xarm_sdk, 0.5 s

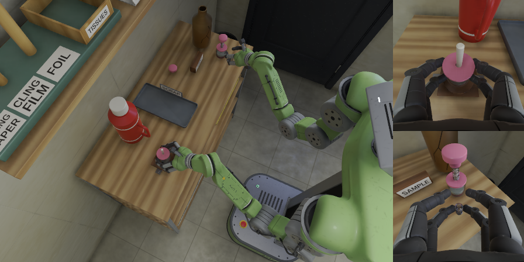R 563 -497 896, 68 -43 -60, -53 -85 1, 27, tips 18 -21 147, 18 21 146, -18 15 147, -18 -13 147. L 618 109 881, 81 0 -59, 1 -100 1, 45, tips 18 30 146, 18 -31 146, -18 -31 146, -18 31 146. Base. Camera 343 388 1954, 17 -37 -91, -90 -43 1
right.set_servo_cartesian([563.2, -497.0, 895.7, 179.4, -53.1, -31.5])
right.set_gripper_position(179)
right.move_thumb(18.4, -21.4, 146.6)
right.move_index(18.4, 21.1, 146.1)
right.move_middle(-18.4, 15.1, 146.8)
right.move_ring(-18.4, -13.4, 146.7)
left.set_servo_cartesian([618.3, 109.4, 881.0, 179.2, -54.0, 1.3])
left.set_gripper_position(302)
left.move_thumb(18.5, 30.1, 146.0)
left.move_index(18.4, -30.7, 146.2)
left.move_middle(-18.4, -31.1, 146.2)
left.move_ring(-18.4, 30.9, 146.3)
base.move(0.0, 0.0, 0.0)

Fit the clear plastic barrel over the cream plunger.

right.set_servo_cartesian([563.3, -497.0, 895.7, 179.5, -53.1, -31.5])
right.set_gripper_position(180)
right.move_thumb(18.4, -20.9, 146.3)
right.move_index(18.4, 21.5, 146.2)
right.move_middle(-18.4, 10.2, 145.0)
right.move_ring(-18.4, -8.3, 144.9)
left.set_servo_cartesian([618.6, 109.6, 870.3, 179.9, -53.8, 0.7])
left.set_gripper_position(201)
left.move_thumb(18.4, 20.4, 143.6)
left.move_index(18.4, -14.9, 142.5)
left.move_middle(-18.4, -15.2, 142.5)
left.move_ring(-18.4, 15.2, 142.4)
base.move(0.0, 0.1, 0.0)
